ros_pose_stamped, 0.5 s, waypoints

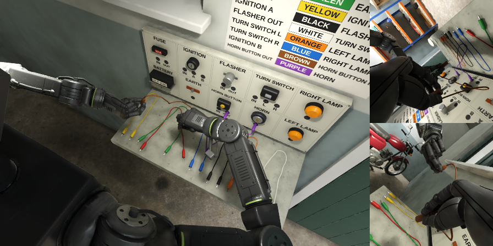R 449 -108 182, 13 48 -87, 0 87 49, 1, tips 11 32 105, 20 42 105, 5 49 107, -8 36 47, -18 35 42. L 426 33 245, 88 -42 -24, 47 85 25, 7, tips 13 -28 105, 20 -46 106, 5 -48 105, -8 -35 47, -18 -35 43. Base. Camera 81 -326 868, 47 27 -84, 48 -87 -1
right_pose: {position: {x: 0.4492, y: -0.1078, z: 0.1823}, orientation: {x: 0.019, y: 0.966, z: 0.251, w: 0.062}}
right_gripper: {position: 0.0011}
right_thumb: {thumb_x: 0.0109, thumb_y: 0.0318, thumb_z: 0.1050}
right_index: {index_x: 0.0202, index_y: 0.0420, index_z: 0.1053}
right_middle: {middle_x: 0.0049, middle_y: 0.0489, middle_z: 0.1065}
right_ring: {ring_x: -0.0084, ring_y: 0.0357, ring_z: 0.0472}
right_little: {little_x: -0.0181, little_y: 0.0352, little_z: 0.0424}
left_pose: {position: {x: 0.4261, y: 0.0331, z: 0.2455}, orientation: {x: 0.271, y: 0.740, z: -0.058, w: 0.613}}
left_gripper: {position: 0.0066}
left_thumb: {thumb_x: 0.0127, thumb_y: -0.0281, thumb_z: 0.1050}
left_index: {index_x: 0.0201, index_y: -0.0465, index_z: 0.1059}
left_middle: {middle_x: 0.0051, middle_y: -0.0483, middle_z: 0.1051}
left_ring: {ring_x: -0.0081, ring_y: -0.0351, ring_z: 0.0470}
left_little: {little_x: -0.0183, little_y: -0.0351, little_z: 0.0426}
base: {forward: 0.0000, left: 0.0000, turn_left: 0.000}

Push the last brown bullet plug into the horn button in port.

right_pose: {position: {x: 0.4495, y: -0.1100, z: 0.1818}, orientation: {x: 0.018, y: 0.966, z: 0.252, w: 0.062}}
right_gripper: {position: 0.0000}
right_thumb: {thumb_x: 0.0135, thumb_y: 0.0435, thumb_z: 0.1011}
right_index: {index_x: 0.0194, index_y: 0.0398, index_z: 0.1047}
right_middle: {middle_x: 0.0042, middle_y: 0.0384, middle_z: 0.1010}
right_ring: {ring_x: -0.0085, ring_y: 0.0359, ring_z: 0.0472}
right_little: {little_x: -0.0178, little_y: 0.0352, little_z: 0.0423}
left_pose: {position: {x: 0.4265, y: 0.0308, z: 0.2454}, orientation: {x: 0.271, y: 0.740, z: -0.058, w: 0.612}}
left_gripper: {position: 0.0000}
left_thumb: {thumb_x: 0.0145, thumb_y: -0.0435, thumb_z: 0.0998}
left_index: {index_x: 0.0180, index_y: -0.0375, index_z: 0.1025}
left_middle: {middle_x: 0.0047, middle_y: -0.0417, middle_z: 0.1020}
left_ring: {ring_x: -0.0082, ring_y: -0.0348, ring_z: 0.0473}
left_little: {little_x: -0.0180, little_y: -0.0352, little_z: 0.0425}
base: {forward: -0.0005, left: 0.0351, turn_left: 0.000}
